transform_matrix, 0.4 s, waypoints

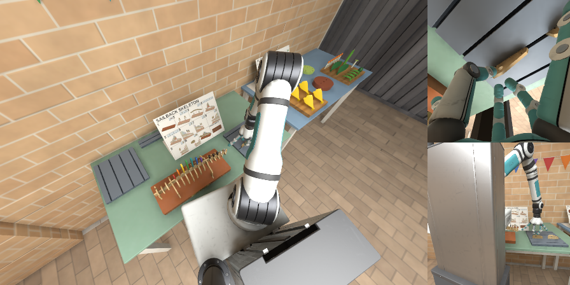R 447 -274 75, 0 0 -100, -97 -24 0, 23, tips 0 -19 147, 113 -37 129, 11 16 146, -11 16 147, -111 -36 131. Base. Camera 7 155 913, 51 -23 -83, -41 -91 0
matrix: 0.240 -0.971 -0.004 0.447 -0.971 -0.240 0.004 -0.274 -0.005 0.003 -1.000 0.075; gripper: 0.023; thumb: 0.000 -0.019 0.147; index: 0.113 -0.037 0.129; middle: 0.011 0.016 0.146; ring: -0.011 0.016 0.147; little: -0.111 -0.036 0.131
base: 0.000 0.000 0.000

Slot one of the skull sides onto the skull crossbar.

matrix: 0.240 -0.971 -0.004 0.446 -0.971 -0.240 0.004 -0.272 -0.005 0.003 -1.000 0.075; thumb: 0.000 -0.020 0.146; index: 0.112 -0.036 0.129; middle: 0.011 0.015 0.147; ring: -0.011 0.015 0.147; little: -0.114 -0.037 0.128
